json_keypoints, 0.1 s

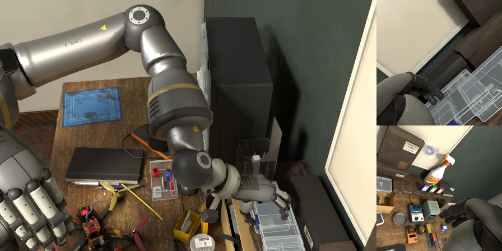R 537 35 343, 0 0 -100, 100 0 0, 81, tips 13 -10 103, 18 89 104, 3 90 105, -11 90 102, -24 88 86. L 658 413 44, 22 20 -95, -70 -65 -30, 49, tips 13 -12 105, 20 -73 106, 5 -73 105, -8 -34 55, -18 -33 50. Camera 867 -118 733, -46 61 -64, 80 61 0
{"right": {"points": [537.2, 34.4, 463.3, 486.9, 34.5, 343.3, 587.5, 34.5, 343.3], "thumb": [12.5, -10.4, 103.3], "index": [17.8, 89.0, 104.3], "middle": [3.3, 89.6, 105.3], "ring": [-10.6, 89.9, 102.2], "little": [-23.7, 87.8, 85.8]}, "left": {"points": [632.1, 388.3, 158.9, 634.2, 390.3, 34.1, 682.6, 434.9, 54.7], "thumb": [13.4, -11.5, 104.7], "index": [19.9, -72.9, 105.6], "middle": [5.2, -73.4, 104.7], "ring": [-7.9, -33.6, 55.4], "little": [-18.0, -32.9, 50.2]}}

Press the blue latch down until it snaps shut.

{"right": {"points": [538.2, 34.9, 463.2, 487.8, 35.0, 343.3, 588.4, 35.0, 343.2]}, "left": {"points": [632.1, 389.5, 157.8, 632.2, 389.6, 32.6, 682.4, 435.8, 53.0], "thumb": [12.8, -7.4, 104.7], "index": [19.9, -73.8, 105.6], "middle": [5.1, -73.4, 105.8], "ring": [-7.9, -33.6, 54.8], "little": [-17.9, -32.9, 50.3]}}
